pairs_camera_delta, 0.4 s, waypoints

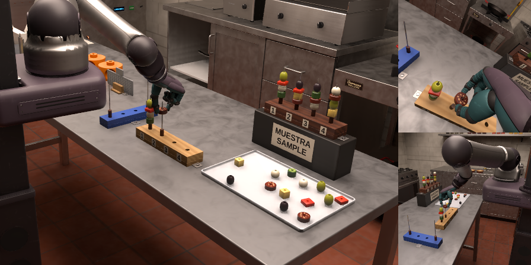R -106 -72 1466, -18 82 54, 76 -23 61, 14, tips 15 26 124, 15 65 125, 7 45 63, -10 42 56, -22 42 51. Base. Camera 657, 5 -91 -41

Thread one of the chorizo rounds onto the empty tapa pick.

position x=-2 y=+44 z=+19 rotation rx=+0.2 ry=-0.3 rz=+0.0 grip=-14 thumb thumb_x=+0 thumb_y=+8 thumb_z=-2 index index_x=+1 index_y=-7 index_z=-2 middle middle_x=+0 middle_y=+0 middle_z=+0 ring ring_x=+0 ring_y=-1 ring_z=+1 little little_x=+0 little_y=+0 little_z=+0 | base forward=+0 left=+0 turn_left=+0.0
